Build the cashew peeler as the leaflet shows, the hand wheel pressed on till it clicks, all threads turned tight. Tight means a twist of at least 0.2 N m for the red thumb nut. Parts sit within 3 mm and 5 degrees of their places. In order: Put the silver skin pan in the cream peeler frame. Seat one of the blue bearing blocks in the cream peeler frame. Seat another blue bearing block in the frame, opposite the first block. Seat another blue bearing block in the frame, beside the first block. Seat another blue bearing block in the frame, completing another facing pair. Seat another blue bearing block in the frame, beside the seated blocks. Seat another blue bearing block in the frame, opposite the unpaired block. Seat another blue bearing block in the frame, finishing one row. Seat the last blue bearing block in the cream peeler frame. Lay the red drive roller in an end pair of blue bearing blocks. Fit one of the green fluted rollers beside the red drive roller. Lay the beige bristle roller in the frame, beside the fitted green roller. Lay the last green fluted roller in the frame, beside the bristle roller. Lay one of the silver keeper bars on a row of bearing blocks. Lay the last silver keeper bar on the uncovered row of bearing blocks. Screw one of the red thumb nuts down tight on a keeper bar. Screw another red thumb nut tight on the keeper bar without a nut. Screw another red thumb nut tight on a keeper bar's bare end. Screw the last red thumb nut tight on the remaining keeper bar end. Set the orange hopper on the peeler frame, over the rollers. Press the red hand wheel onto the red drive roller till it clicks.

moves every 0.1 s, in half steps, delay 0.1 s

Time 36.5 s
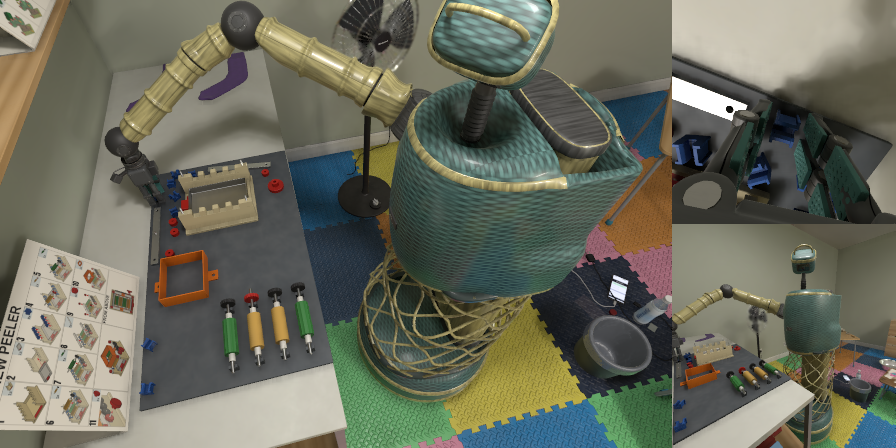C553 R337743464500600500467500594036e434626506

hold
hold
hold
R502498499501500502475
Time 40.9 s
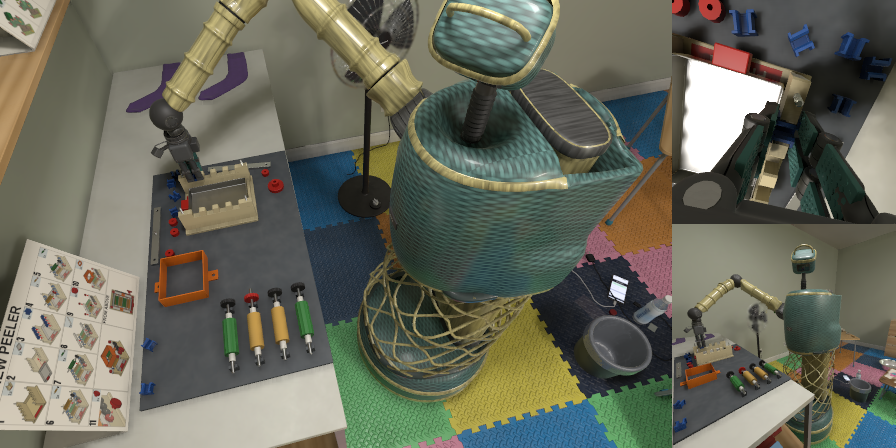C553 R374726472500600500476500597023e458601526

hold
R500500500
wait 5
R502500499500500500512
hold
hold
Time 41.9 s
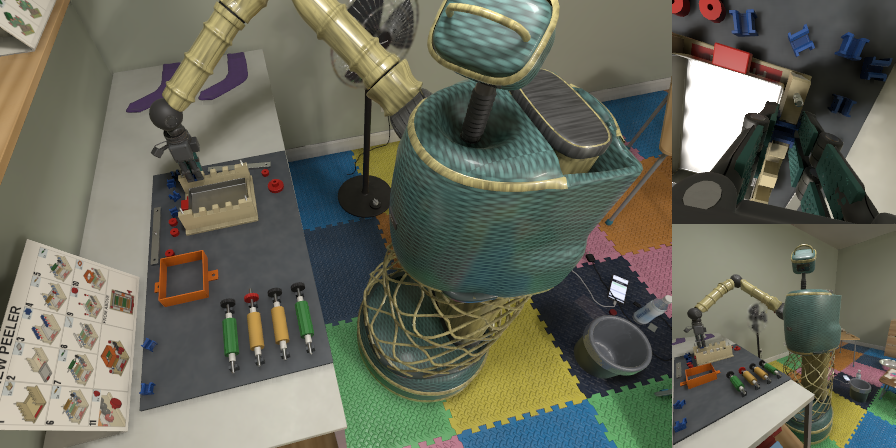C553 R374726472500600499476501597034e458601526

hold
hold
R499482498
R499458498
R495442507502510499500
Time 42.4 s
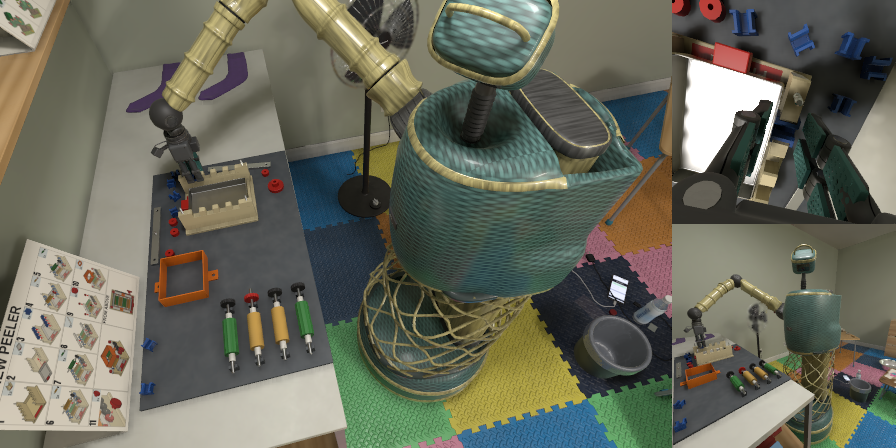C553 R374725472500600499476501597035e459600527

R488440517502526499500
R478458526500542500500e512484495
R470484535500556500500e500492490
R468504539502564499500e490496482
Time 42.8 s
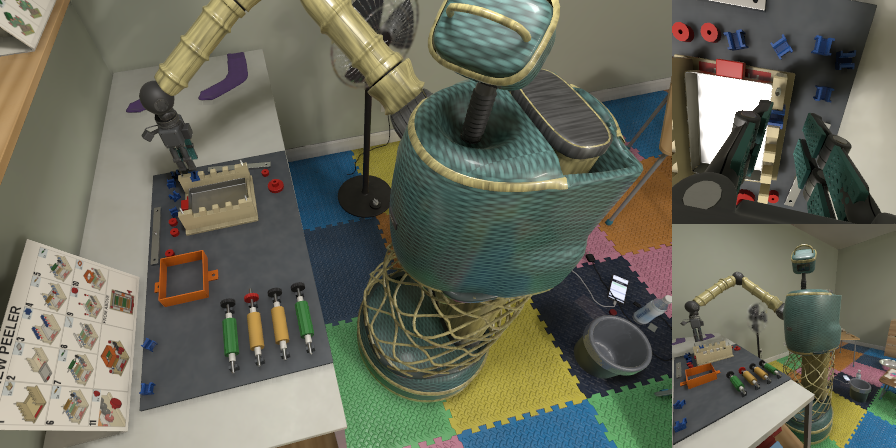C553 R371713476500600499494501600035e462595526

R469516538502566499500
R474528532500566500500
R479538525501564502500
R487546519503564500500e475504466
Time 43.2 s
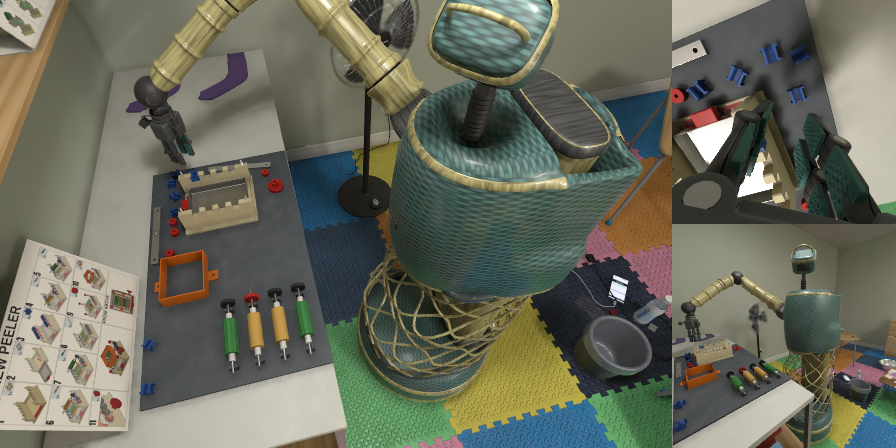C553 R364716484500600499543501590035e459595521

R492550512502566499500
R494552508500566500500
R494550505501564502500
R497548503501556502500e477508462
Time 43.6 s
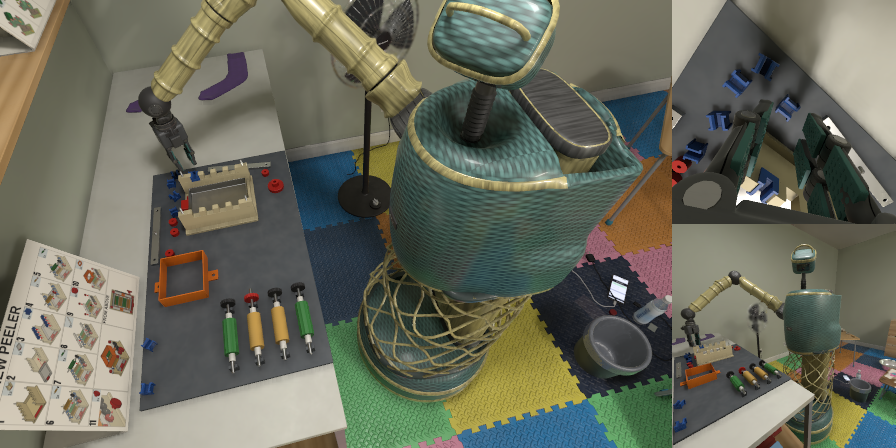C553 R361729487500600499585500553035e452597510

R500542500501544502500e480512472
R501528502500526500500
R500510500
hold
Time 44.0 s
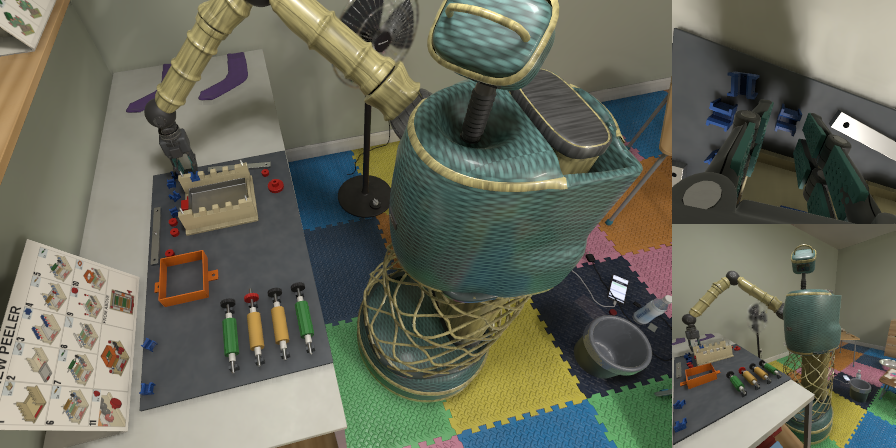C553 R361737488500600500596500528035e449599507

hold
R506510501
R507522502500502500500
R505526503
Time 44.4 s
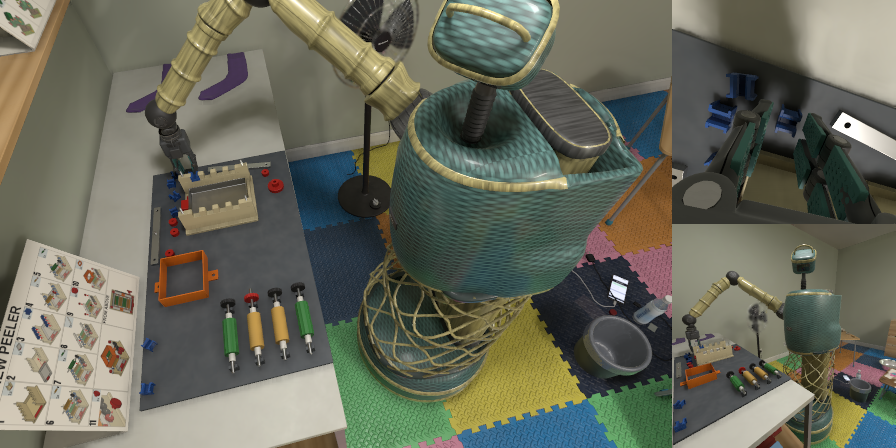C553 R361738488500600500596500528035e449599507

R501524502
R502514499
hold
hold
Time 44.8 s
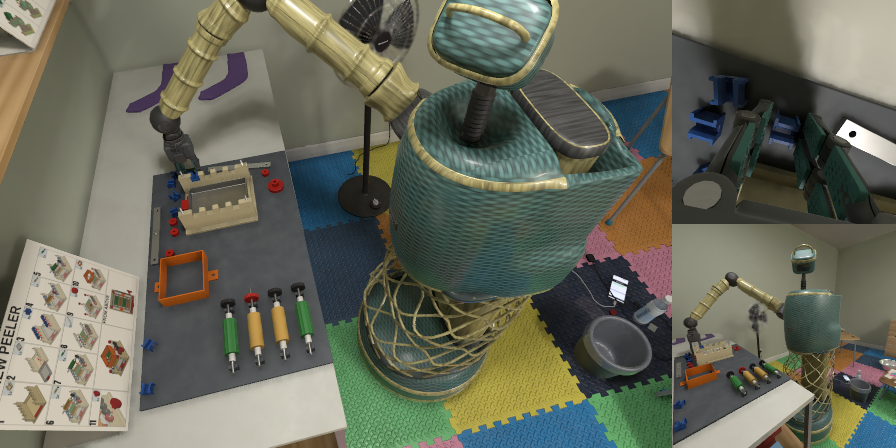C553 R362743488500600499596500527035e447602506

hold
R500498500500500500477
hold
hold
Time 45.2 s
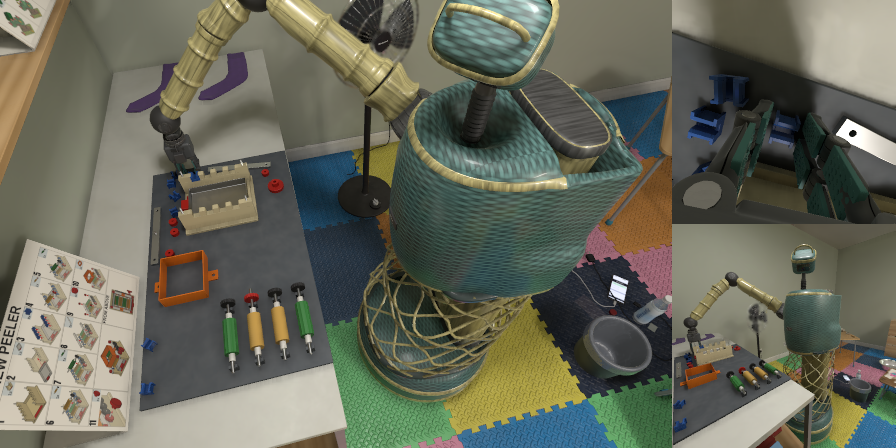C553 R362743488500600499596500527028e447602506

hold
R500496497
R500476497501494502500
R500450497501486502500
R503422495500472500500e533470525
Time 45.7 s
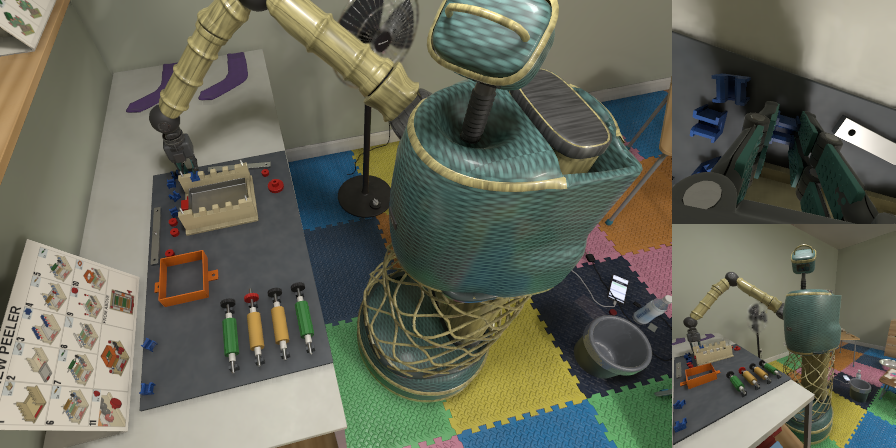C553 R362741488500600500596501529023e448600506

R507408489500456497500e542468535
R509404480500446497500e541466531
R513406466500442500500e540466524
R521420444500442500500e534470513
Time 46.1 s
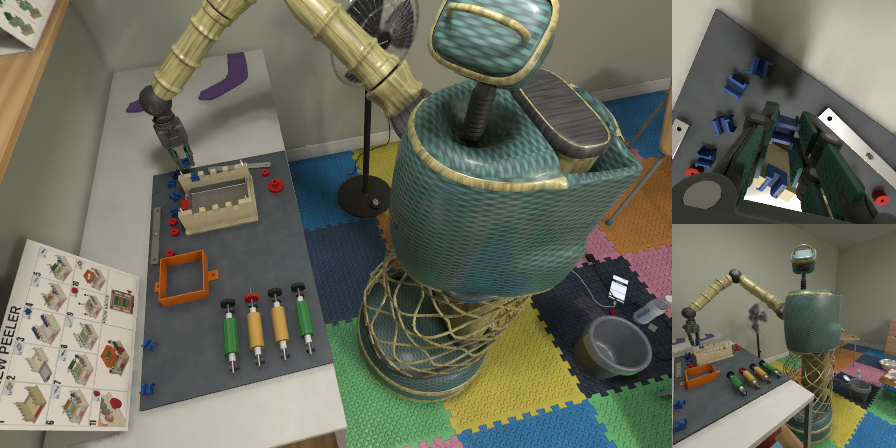C553 R363722486500600500583500556023e456593512

R529440425502444499500e524478501
R533470411502444499500
R537494403499444498500
R538502401499442498500e493498485
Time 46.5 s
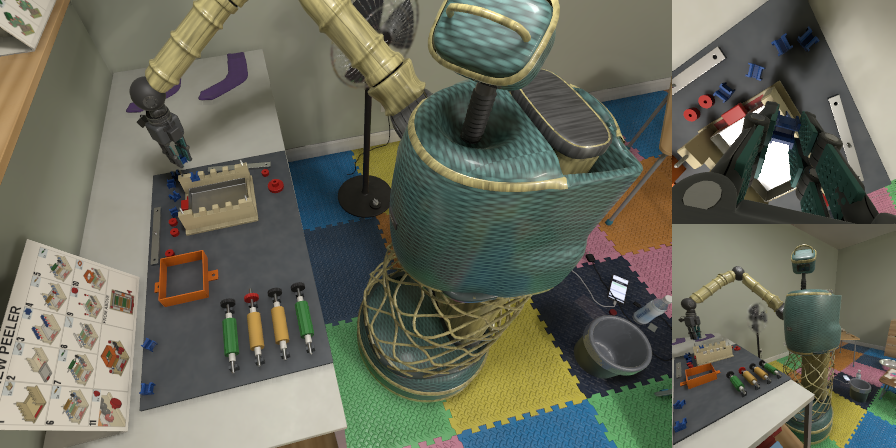C553 R369709471500600501551499586023e462587512

R539504403500442500500e490502485
R538506404498444501500e486504480
R536512406497446500500e482506478
R532522417499452498500e477512478
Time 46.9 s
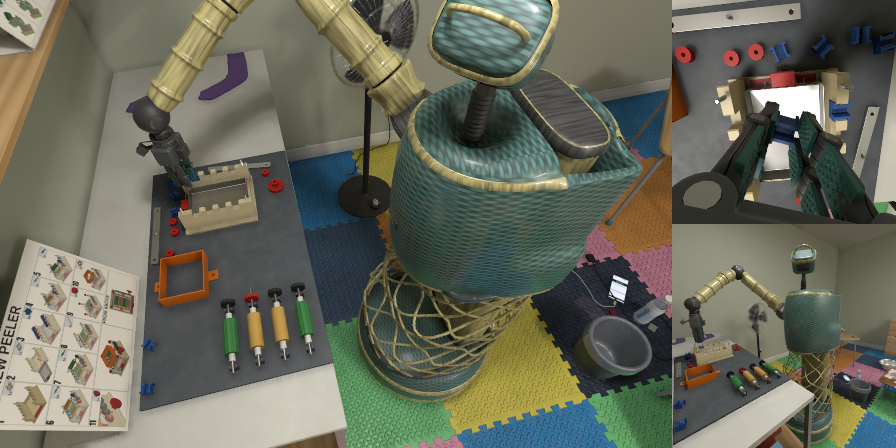C553 R377710449499600501509499600023e460587508

R525530436500458500500
R515536462500472500500
R507534484497486500500
R503522495497494500500
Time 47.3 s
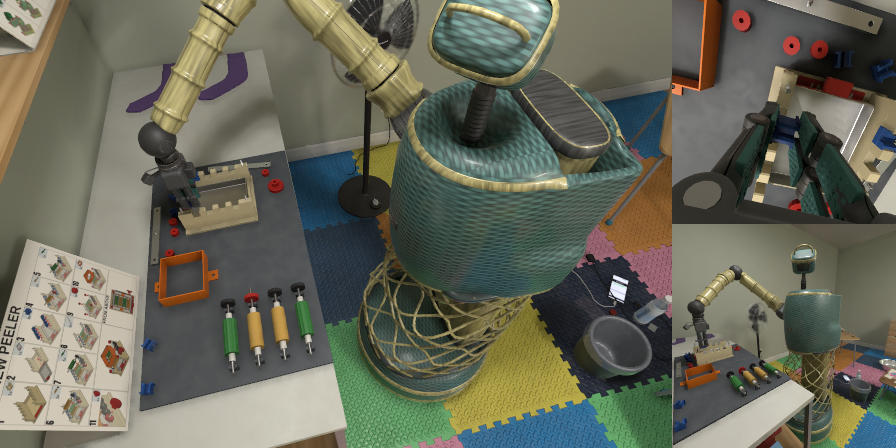C553 R383716435500600502478498598023e455589502

hold
hold
R502500499
R500504500502500499500
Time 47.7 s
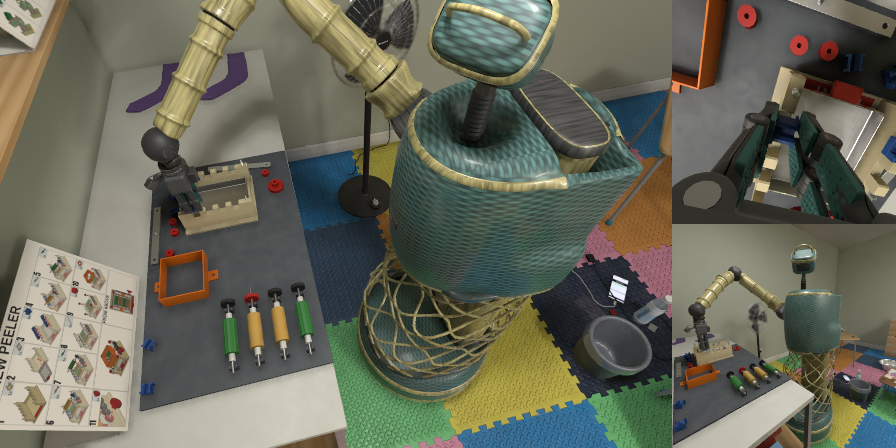C553 R383719434500600500475500597023e453591502

R497508500500500497500
R497510497499500496500
R499510498
R500510500
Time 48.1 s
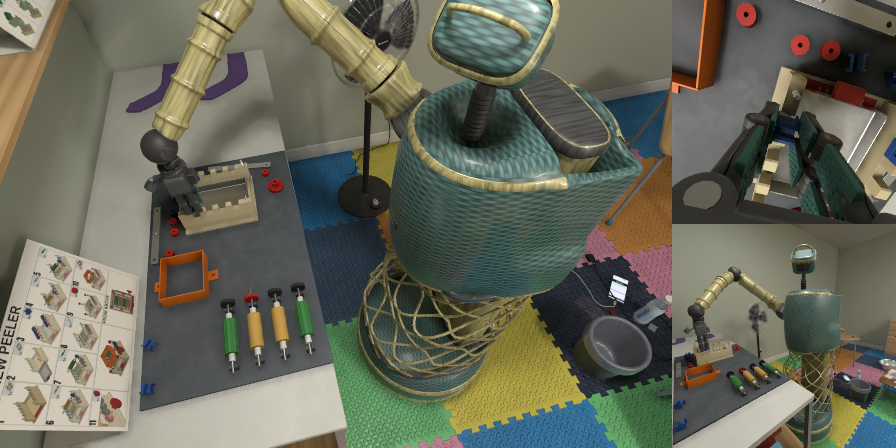C553 R383721434502600500475500597023e452592502

R502508499
R502510499
R500512500
R500510500e495508504
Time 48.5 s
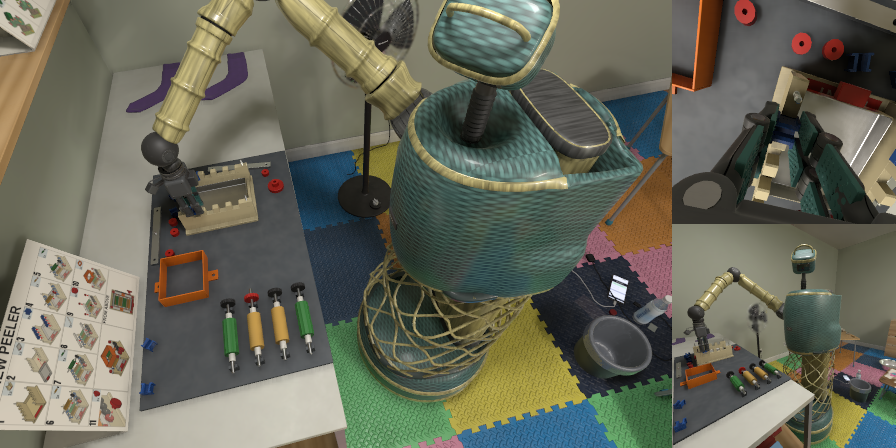C553 R383723434502600500475500597023e451594501

R500510500
R500510500
R502510499
R502508499
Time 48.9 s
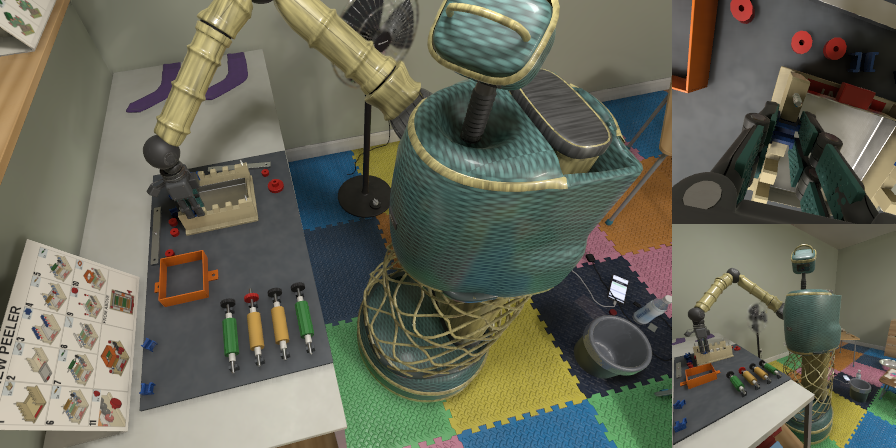C553 R383726434502600500475500597023e450595501

R500506500
R500504500
hold
R500500500
hold
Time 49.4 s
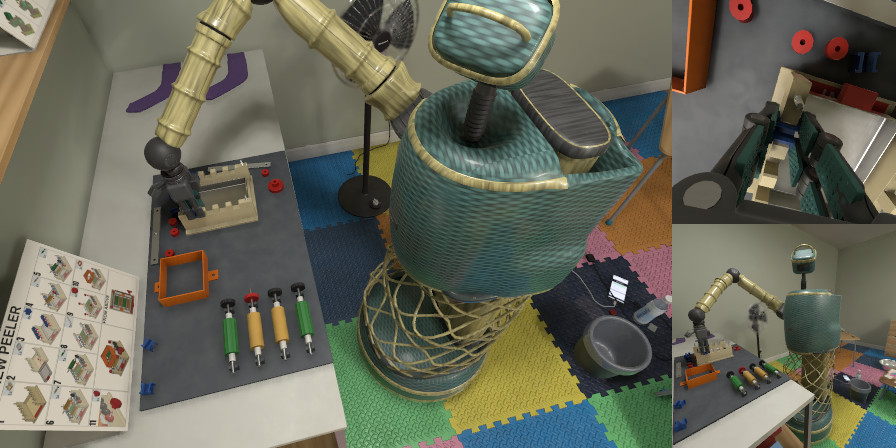C553 R383726434502600500475500597023e450595501

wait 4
R500500500500500500512
hold
hold
hold
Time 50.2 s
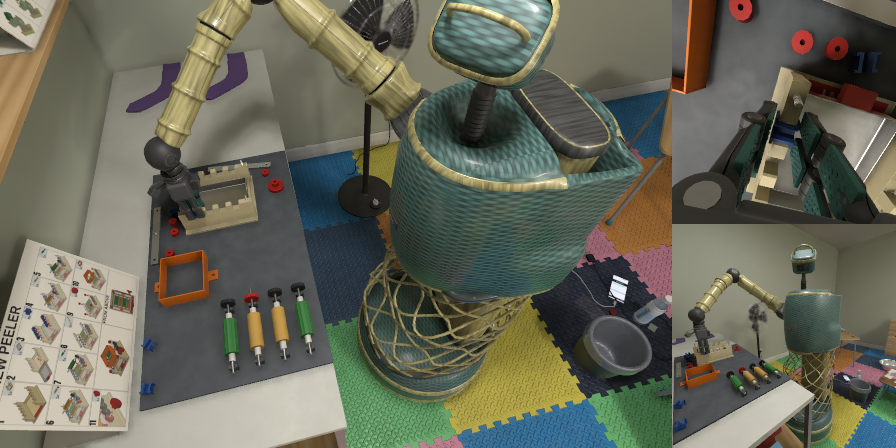C553 R383726434502600500475500597035e450595501

hold
R502482499
R500458500
R494432508501518502500
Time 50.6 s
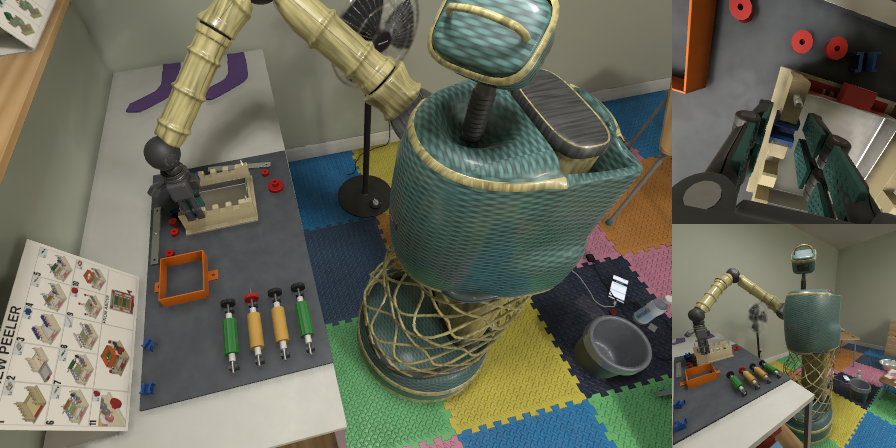C553 R383725434502600500475500597035e450594502

R484416518501540502500e536460506
R466430538500552500500
R447458562500556500500
R434486577500558500500
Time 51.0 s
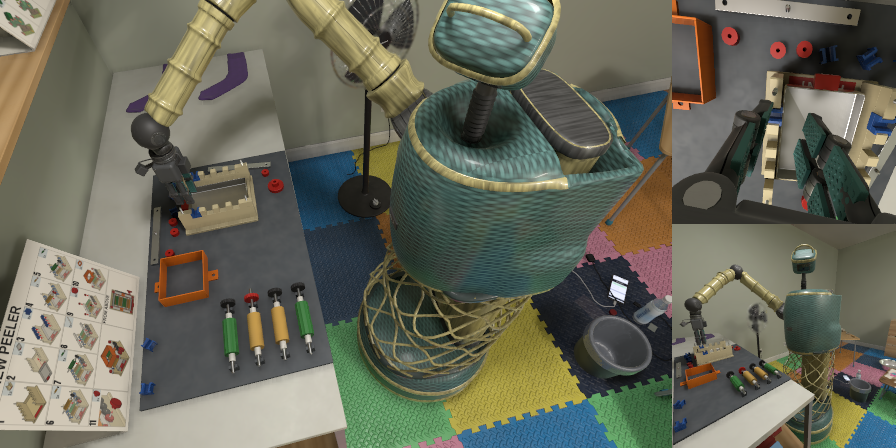C553 R379710439501600500500500600035e457587503

R433506579500560500500e488514505
R433514579502560499500e481522502
R432518581503560500500e479524497
R434524580501558502500
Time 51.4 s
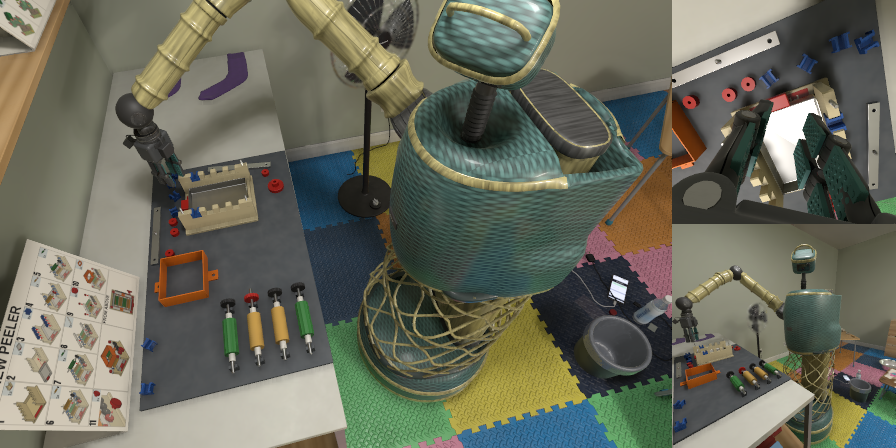C553 R362709458501600499549500587035e454591504

R436528576501558502500
R442546568501560502500
R453568554503558503500e460542483
R468580537504554502500
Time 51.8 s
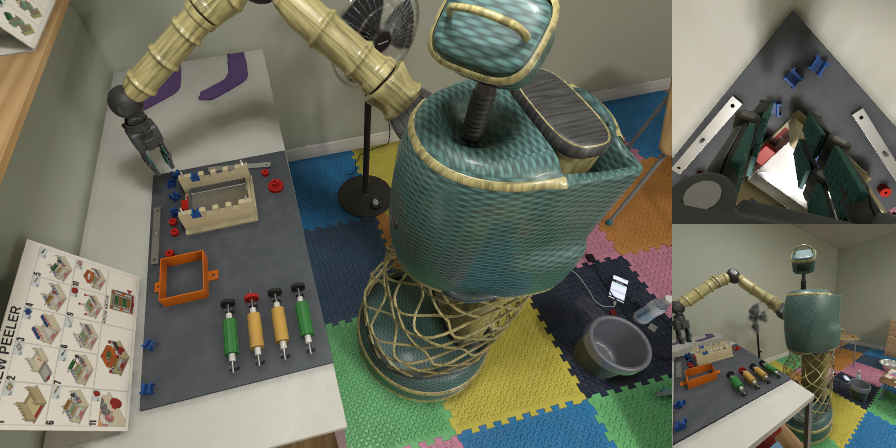C553 R350716473501600499579500561035e449597502

R482578522503548500500
R494566508501536502500
R498552501501524502500
R500530500501512502500
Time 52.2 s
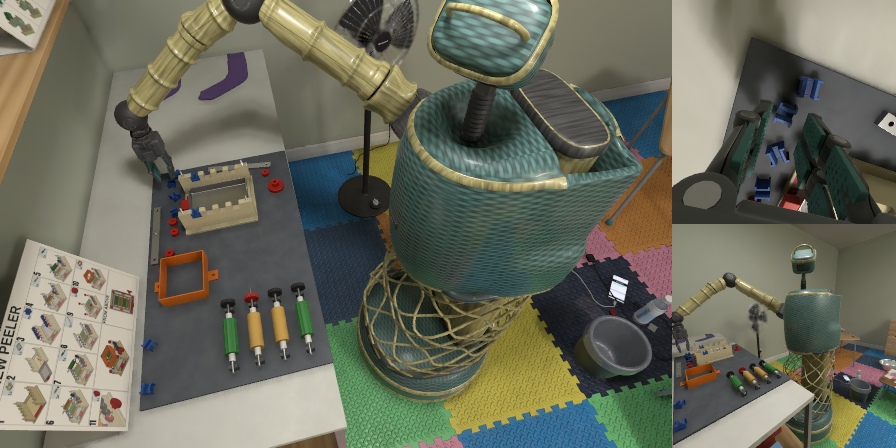C553 R345733479501600500596499529035e441605498

hold
hold
hold
R504512499
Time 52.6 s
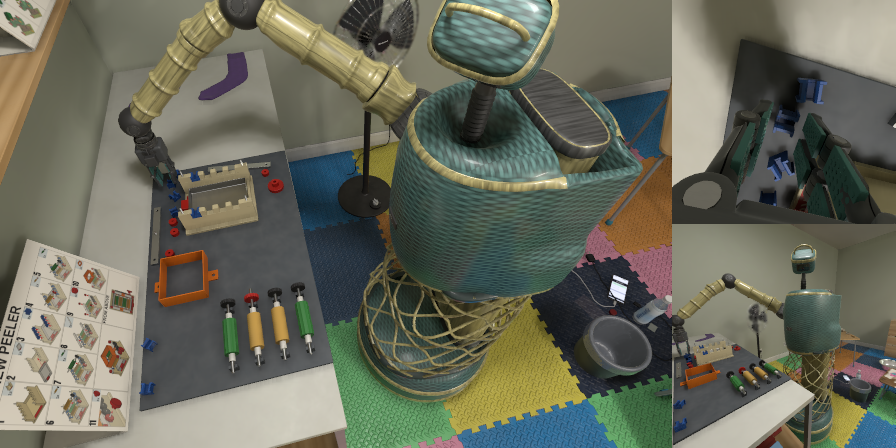C553 R345736479500600500597500524035e440607496

R504524499500502500500e495512507
R503528500
R501522502
R502512499
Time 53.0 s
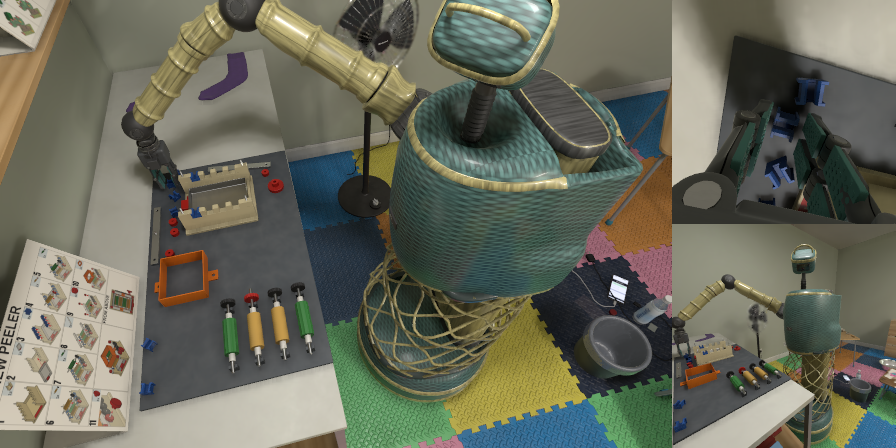C553 R345741479500600500597500523035e438610496

hold
hold
hold
R500500500500500500477
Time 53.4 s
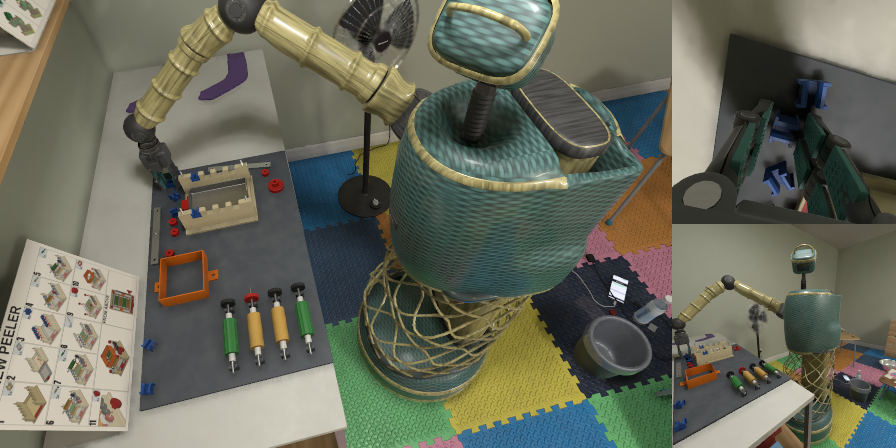C553 R345742479500600500597500523035e438610496

hold
hold
hold
R502494499500498500500
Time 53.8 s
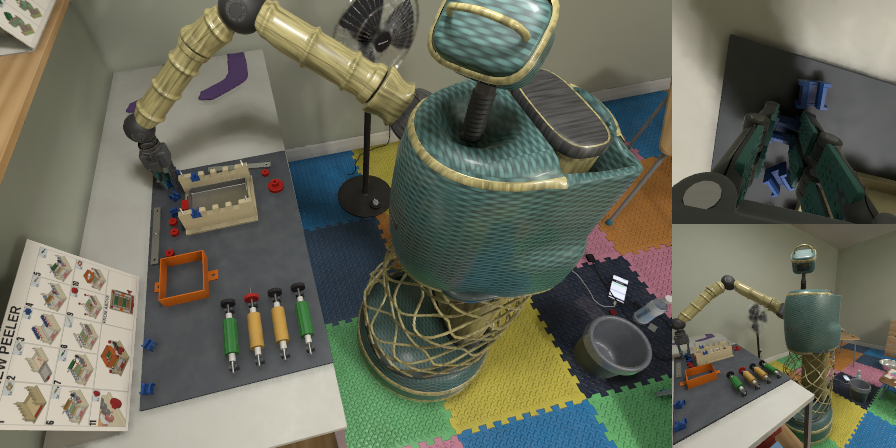C553 R345743479500600500597500523023e438610496

R502474499500492500500
R503450497500484500500
R507430496500464500500
R513420497500444500500
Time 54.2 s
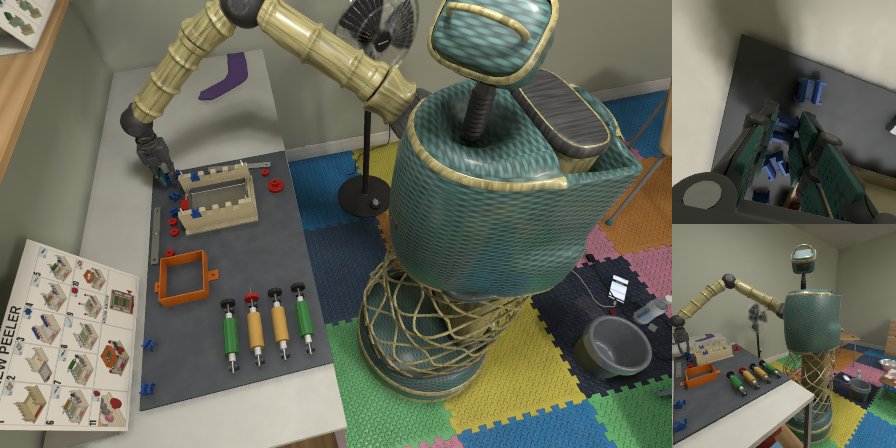C553 R346735479500600500595500533023e440607498

R523420497500436500500e542466548
R535424495500436500500e546466553
R548432492500436500500
R562444490499436498500
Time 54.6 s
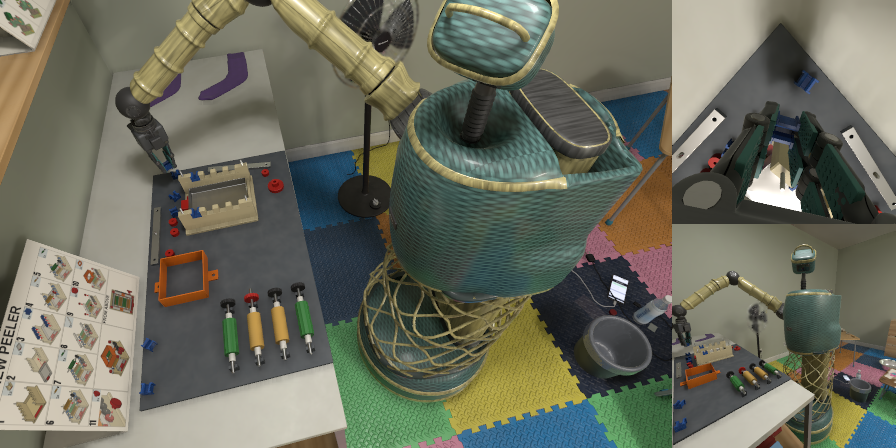C553 R352718478499600500569500573023e449599507

R572460490500436497500
R579472489502434499500e551478556
R582484487500434500500
R582494490499436498500
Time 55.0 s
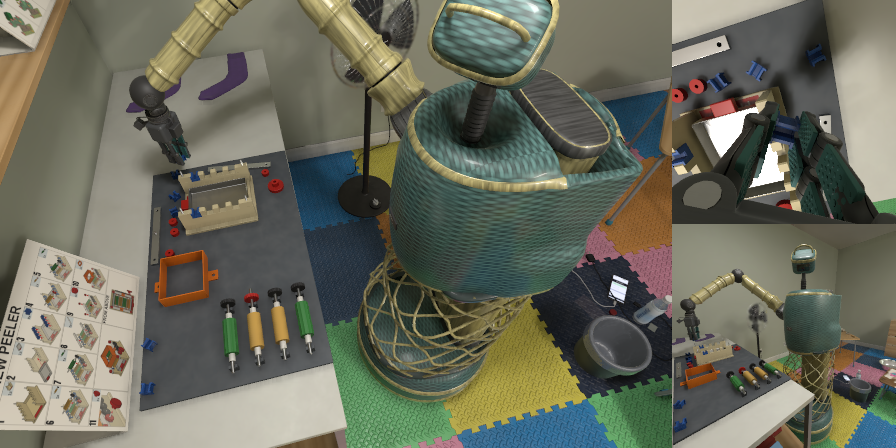C553 R368710476499600501525500597023e461592518

R573514492500440497500
R559534490500444497500e513518541
R535544492499460498500e498526530
R514540499499478498500e490522513
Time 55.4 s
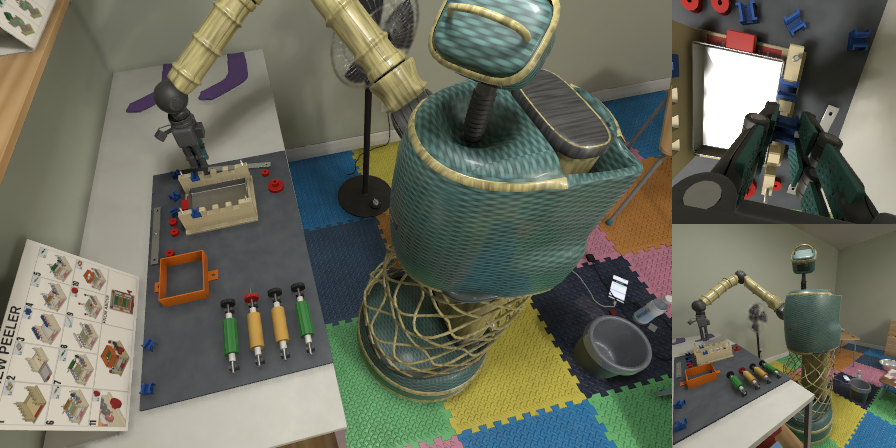C553 R382714474499600500481499598023e468592529

R504522499e491512505
hold
R502498499501500502500
R500500500
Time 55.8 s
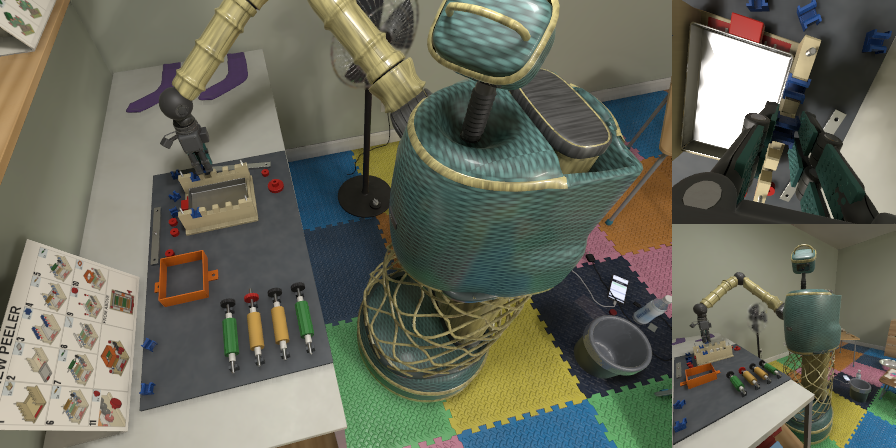C553 R383718474500600500475500597023e467594531

hold
hold
hold
R502502499
R503506500499500498500
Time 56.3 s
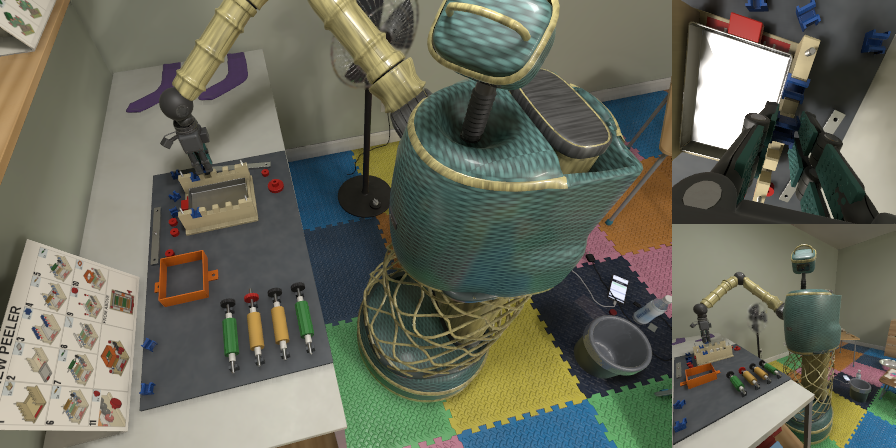C553 R383719474499600500475499597023e467594530

R501510502
R501510502499500498500
R500508500
R502508499
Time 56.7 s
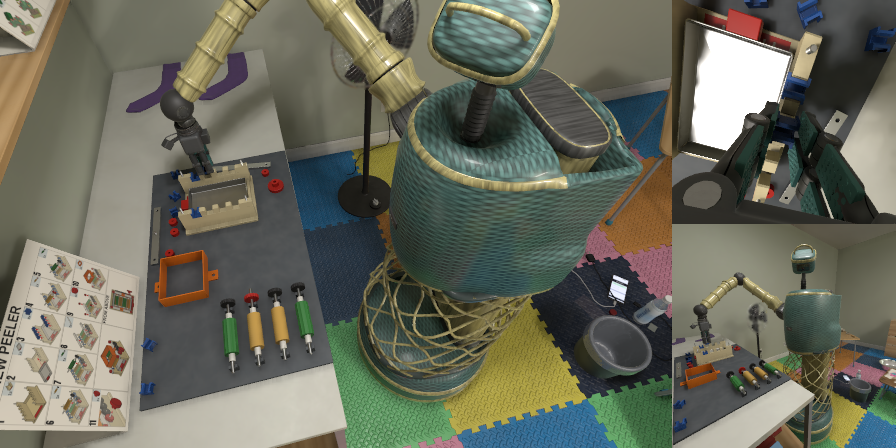C553 R383721475501600500475500597023e466596531

R502508499
R500510500
R499510498
R500510497
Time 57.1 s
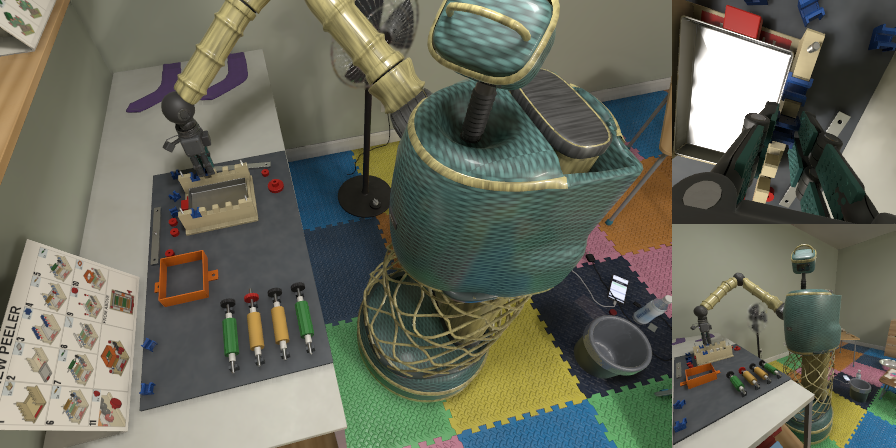C553 R383723475501600500475501597023e464597530

R502510499
R500510500
R500508500
R502506499
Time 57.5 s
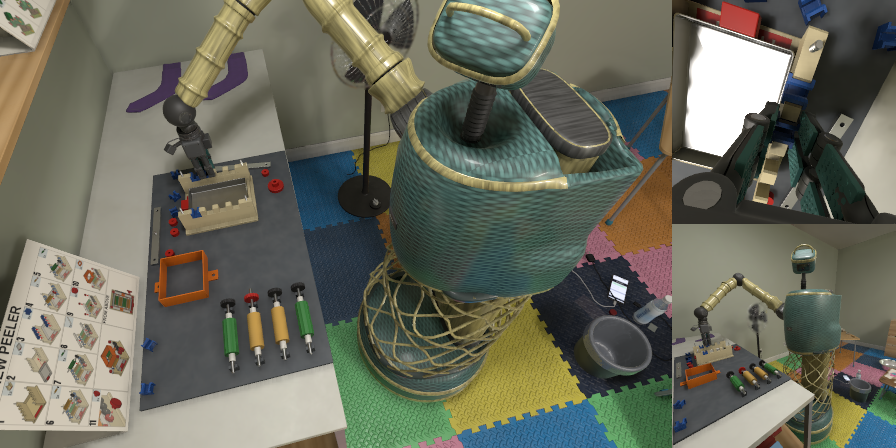C553 R383725475501600500475501597023e464597530

R502504499
hold
hold
R502502499502500499512
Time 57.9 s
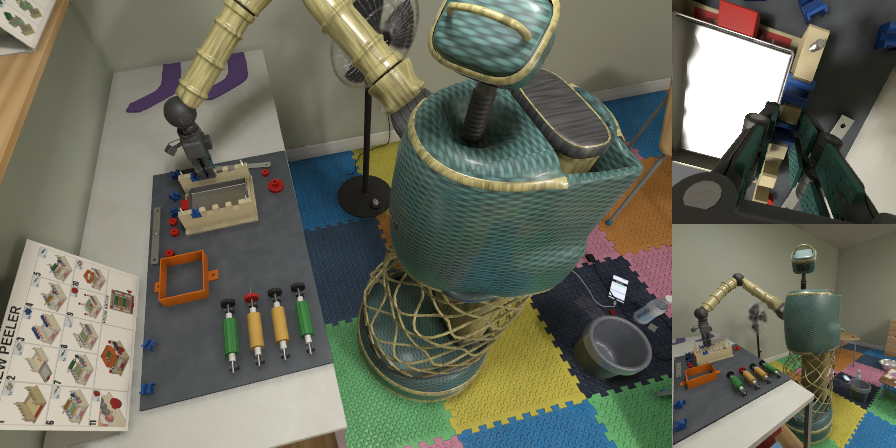C553 R383726475500600500475500597023e463597530

hold
hold
R500500500
R500492500e503506510
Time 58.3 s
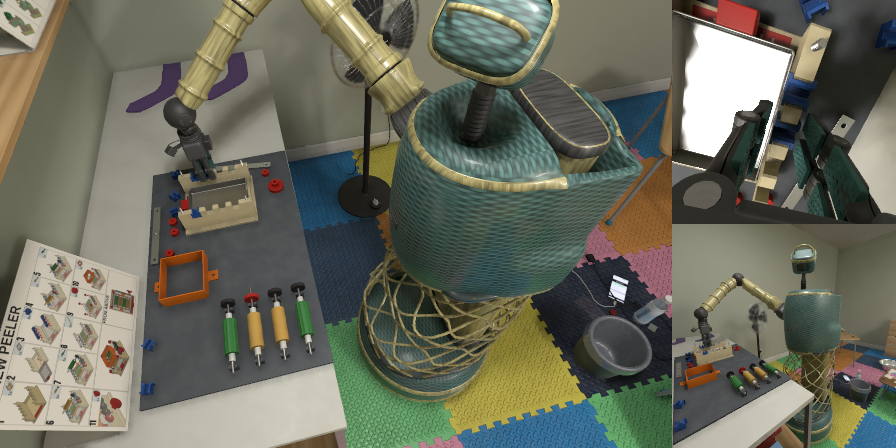C553 R383727475501600500475500597035e463597529

R499470498e513496513
R491448502
R473434512498496501500
R451438519500490500500
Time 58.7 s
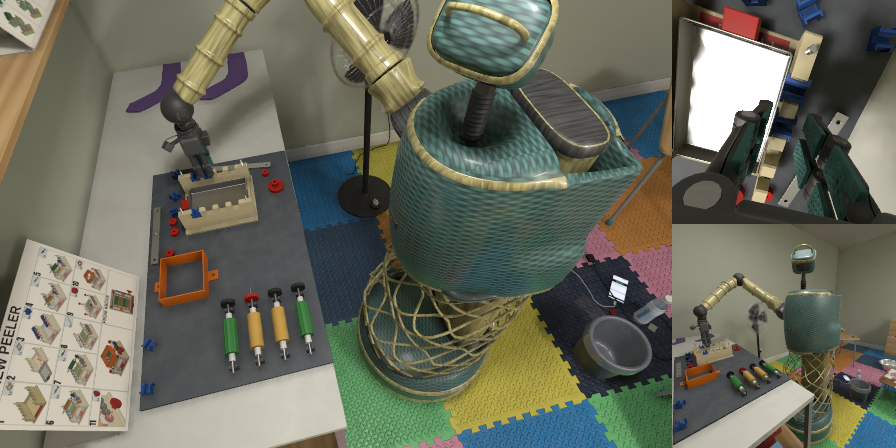C553 R382721475501600500475500597035e465596531

R427466531500488500500
R410500538500490500500e461542496
R405520542500490500500e451554494
R409534541501490502500e447556486
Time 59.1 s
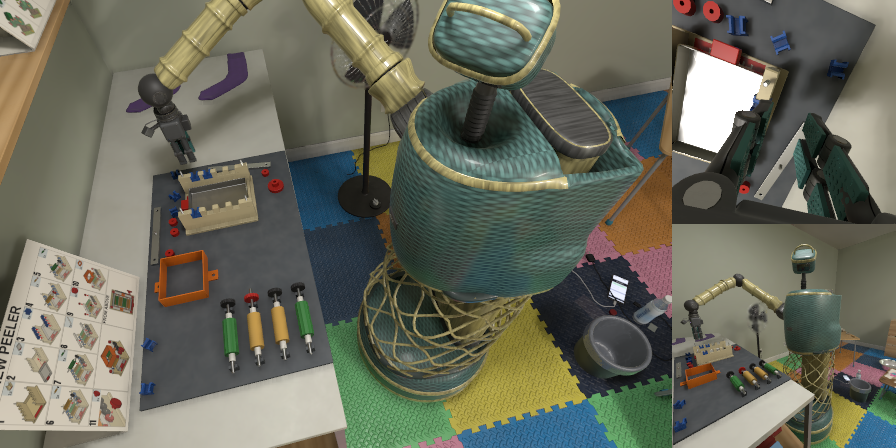C553 R368712481501600500468500595035e462600531

R421552533501490502500
R436568526501490502500
R456574518500490503500
R476570512500492503500
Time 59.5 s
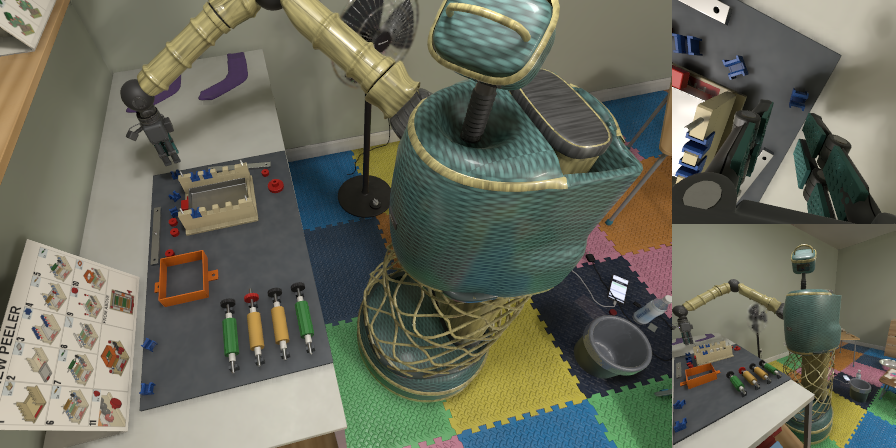C553 R350723489501600500461501592035e451613528

R491556505
R497540500500498503500e488522502
R500520497501498502500e497514505
R503506500501498502500e500504503
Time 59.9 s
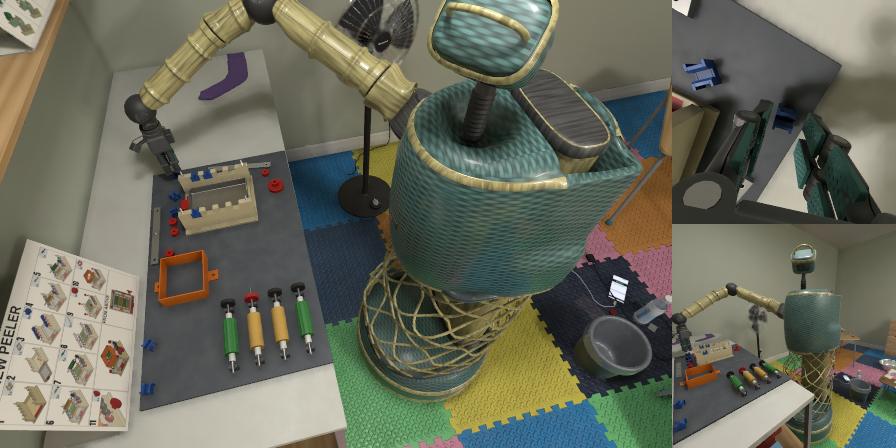C553 R346735490501600500457501590035e446620526

hold
hold
hold
R500512500
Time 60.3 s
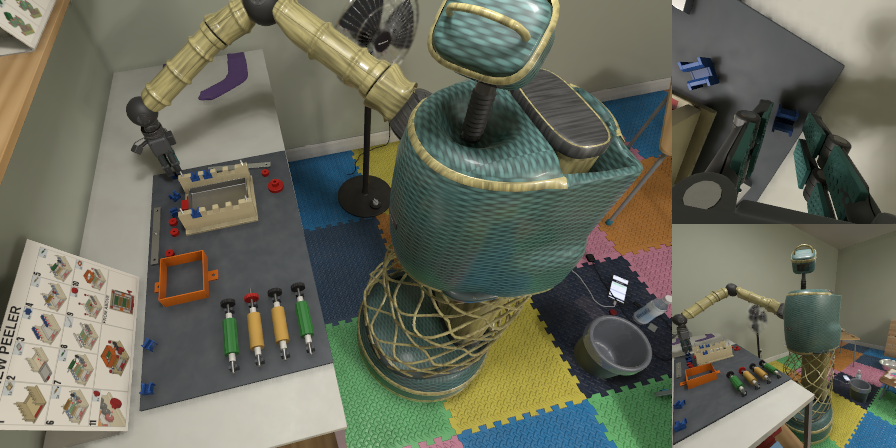C553 R347736490500600500456500590035e446621527

R500524500500502500500
R500528500
R500524500
R502514499
